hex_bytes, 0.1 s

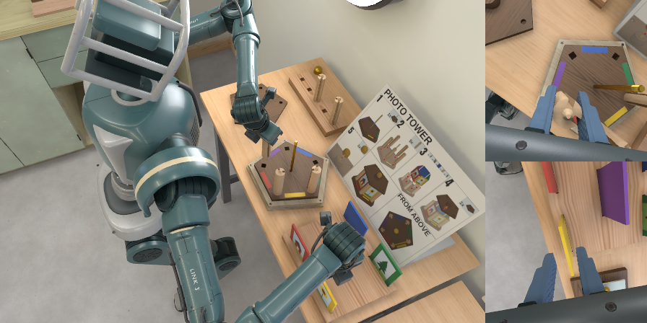R 190 883 277, 3 100 3, 92 -4 39, 26. L 69 881 675, 29 91 30, 72 0 -69, 26. Base. Camera 1052, -1 83 56, 100 1 0

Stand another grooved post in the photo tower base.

800800800800800800C2C7EA80780D7FD8107FFFDF800800800
